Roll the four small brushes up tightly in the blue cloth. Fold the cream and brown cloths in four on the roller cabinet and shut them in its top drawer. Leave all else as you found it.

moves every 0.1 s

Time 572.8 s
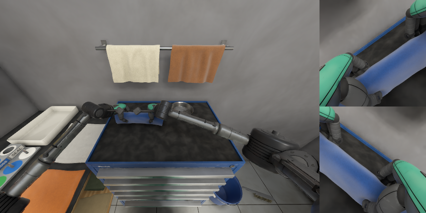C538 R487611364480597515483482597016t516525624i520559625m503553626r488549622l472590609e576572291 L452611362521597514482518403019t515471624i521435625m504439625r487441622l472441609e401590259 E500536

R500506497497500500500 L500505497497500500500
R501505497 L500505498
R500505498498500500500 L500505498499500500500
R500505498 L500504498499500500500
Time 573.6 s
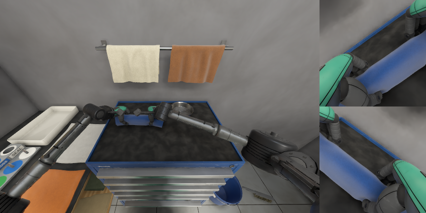C538 R487614362480597511483486598015t516526624i520559625m503554626r488549622l472590609e575573291 L452614361521597510482514403019t515471624i521435625m504439625r487441622l472441609e401591259 E500536

hold
hold
hold
R500502502 L500501503
R500501506 L500501507
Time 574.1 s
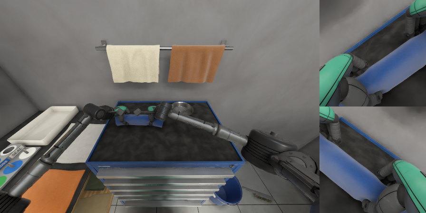C538 R487614363480597510483486598015t516526624i520559625m503553626r488549622l472590609e575573292 L452614361521597510482514403018t515471624i521435625m504440625r487442622l472441609e401591259 E500536

R500501510 L500500510
R500501512 L500500512
R500501512 L499500512
R500500512 L499500511
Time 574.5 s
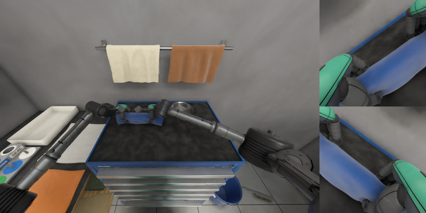C538 R487614367480597510483486598015t516526624i520559625m503553626r488549622l472590609e573572292 L452614366521597510482513403018t515471624i521435625m504440625r487441622l472441609e403590262 E500536

R500500511 L499500511
R500500511 L500500511
R500500512 L500499512
R500500512 L499500512
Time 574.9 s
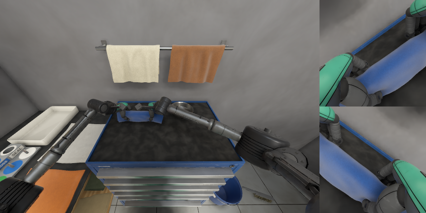C538 R487614371480597510483486598016t516526624i521559625m503553626r488549622l472590609e571571293 L452614370521597510482513403018t515471624i521435625m504440625r487442622l472441609e405589265 E500536

R500500512 L499500511
R500500511 L500500511
R500499511 L499500511
R500500511 L499500511
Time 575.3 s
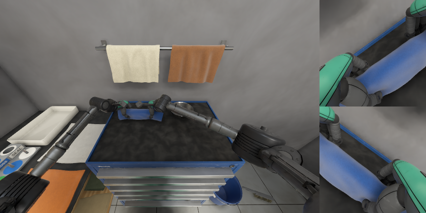C538 R486614376480597510483486598016t516525624i521559625m503553626r488549622l472590609e569570294 L452614374521597510482513403018t516471624i521435625m504440625r487442622l472441609e407589269 E500536

R500500511 L499500511
R500500511 L500500511
R500499511 L500500511
R499500511 L499500511
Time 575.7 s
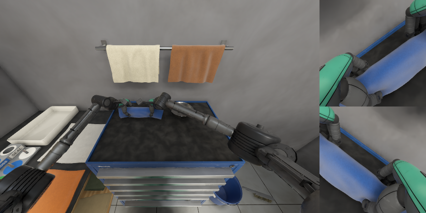C538 R486613380480597510483486598016t516525624i521559625m503553626r488549622l472590609e566569295 L451614379521597510482513403018t516471624i521435625m504440625r487442622l472441609e410587272 E500536

R499500511 L499500511
R500500511 L500500511
R500500508 L500500509
R500500504
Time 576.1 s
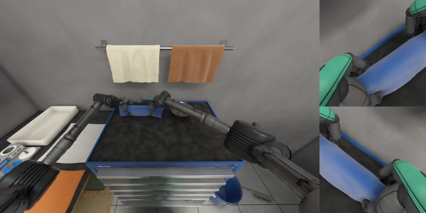C538 R486614383480597510483486598016t516525624i521559625m503553626r488549622l472590609e563568296 L451614383521597510482514403018t516471624i521435625m504440625r487441622l472441609e412586275 E500536

hold
hold
R500500498 L500500497
R500500496 L500500495
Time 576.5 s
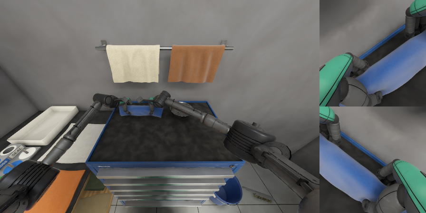C538 R486614383480597510483486598016t516525624i521559625m503553626r488549622l472590609e563568296 L451614382521597510482514403018t516471624i521435625m504440625r487442622l472441609e412586275 E500536

R500500494 L500500494
R500500494 L500499494
R499501494 L500499494500500501500
R499501494 L500500494
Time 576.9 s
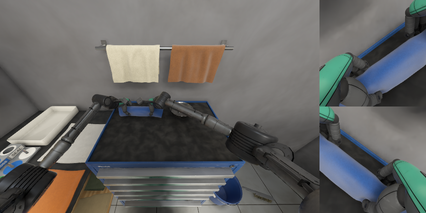C538 R486614381480597510483486598016t516526624i521559625m503554626r488549622l472590609e564569296 L451614380520597510482514403018t516471624i521435625m504440625r487442622l472441609e410587273 E500536

R500501494 L500500494
R500501494 L500499495
Rt500512497 L501499497
hold
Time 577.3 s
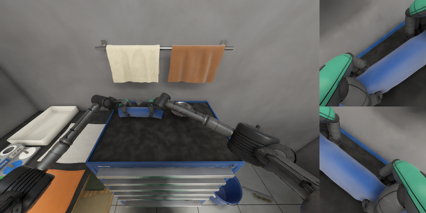C538 R486614379479597510483486598015t516526624i521559625m503554626r488549622l472590609e565570295 L451614378520597510482514403018t515471624i521435625m504440625r487441622l472441609e410587272 E500536

hold
hold
Rr500501500 Lm500503499
Rt499503500i500504501m501505501r499508501l500501500 Lt500499500i500498501m499494501r500492501l499492502
Rt499486501i501522502m501522501r498527503l500503499 Lt499516502i500482502m499482502r500479501l497479502
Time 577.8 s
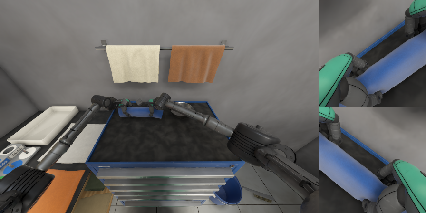C538 R486614379480597510483486598019t516526624i520562626m503556627r487554623l472591609e565570295 L451614378520597510482514403022t515472624i521433626m504436626r487437623l471436611e410587272 E500536

Rt499475500i500529501m501534500r499537501l501504499 Lt500528500i500474500m500470500r500468500l501472499
Rt499473500i500525500m500534498r500535498 Lt500529499i500474498m500476499l501479498
Rt500484499i500517498r500520497l501503499 Lt500518499i500485499m500485499l502486497
Rr501508498 Lt500507499i500495499m500493499r500493498l501492497
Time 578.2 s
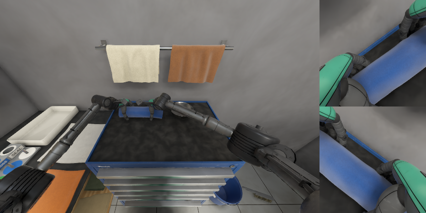C538 R486614379480597510483486598078t515499624i521592626m504593625r486592622l473594607e565570295 L451614378520597510482513403079t515501624i521405625m504409626r487409623l472409609e410587272 E500536

Ri500504499r501504499 Lt500501500l501494498
Li500501500
hold
hold
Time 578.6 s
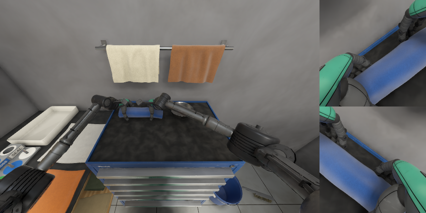C538 R486614379480597510483486598080t515499624i521594625m504594625r487595621l473595607e565570295 L451614378520597510482514403081t515501624i521405625m504406625r487405621l472404607e410587272 E500536

hold
L500500499
hold
hold
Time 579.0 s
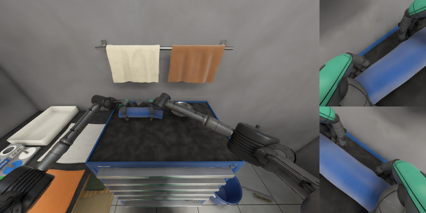C538 R486614379479597510483486598080t515499624i521594625m504594625r487595621l473595607e565570295 L451614378520597510482514403080t515501624i521406625m504406625r487405621l472404607e410587272 E500536

hold
hold
hold
hold
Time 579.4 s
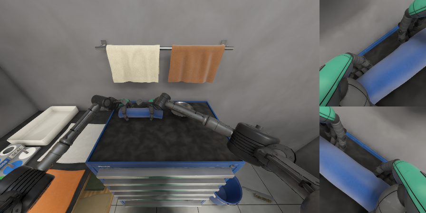C538 R486614379480597510483486598080t515499624i521594625m504594625r487595621l473595607e565570295 L451614378520597510482513403080t515501624i521406625m504406625r487405621l472404607e410587272 E500536

hold
hold
hold
hold
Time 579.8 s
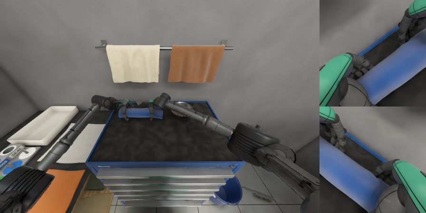C538 R486614379480597510483486598080t515499624i521594625m504594625r487595621l473595607e565570295 L451614378520597510482514403080t515501624i521406625m504406625r487405621l472404607e410587272 E500536

hold
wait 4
R500496500 L500496500
R500492500 L500492500
R500489500 L500490501
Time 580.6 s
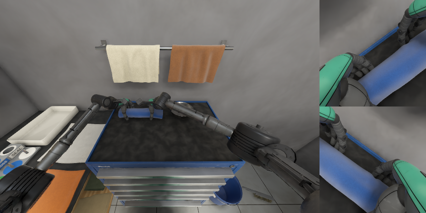C538 R486613379480597510483486598080t515499624i521594625m504594625r487595621l473595607e566569295 L451612378520597510482514403080t515501624i521406625m504406625r487405621l472404607e409587272 E500536

R500490499 L500490500
R500491500 L500490500
R500491500 L499489500
R499489500 L499489500
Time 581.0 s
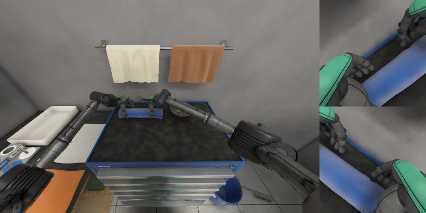C538 R486609379479597510483486598080t515499624i521594625m504594625r487595621l473595607e566568296 L451608378520597510482514403080t515501624i521406625m504406625r487405621l472404607e409586273 E500536

R499488499 L500489500
R500487498 L500488499
R501486497 L500486498
R501485497 L500484497
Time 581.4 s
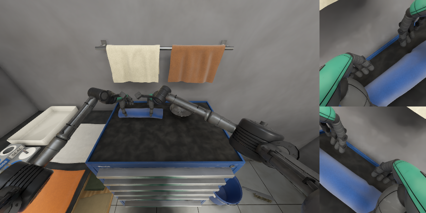C538 R486604379479597510483486598080t515499624i521594625m504594625r487595621l473595607e567566296 L451604378520597510482513403080t515501624i521406625m504406625r487405621l472404607e409585274 E500536

R500484497e503491503 L501483496
R500484497 L500484496
R500484497 L500485497
R500491497 L500491498
